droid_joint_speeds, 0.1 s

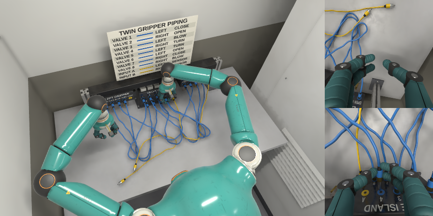R joints 114 59 -82 78 101 -88 -34, 592 -206 103, -2 0 -100, 22 98 0, 6, tips 0 -11 145, 12 10 146, -12 13 147. L joints 123 67 -77 99 108 -96 -30, 504 175 202, 1 0 -100, 0 100 0, 15, tips 0 17 146, 12 -16 146, -12 -15 147. Torso joints 406. Base. Camera -43 247 1128, 48 -32 -82, -53 -85 2

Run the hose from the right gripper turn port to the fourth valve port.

[-0.03, -0.05, 0.00, -0.13, -0.02, 0.01, -0.09, 1.00, 0.000, 0.000, 0.000, 0.000, 0.000, 0.000, 0.000, 0.000, 0.000, 0.00, 0.00, 0.00, 0.00, 0.00, 0.00, 0.00, 0.88, 0.000, 0.000, 0.000, 0.000, 0.000, 0.000, 0.000, 0.000, 0.000, 0.000, 0.000, 0.000, 0.00]
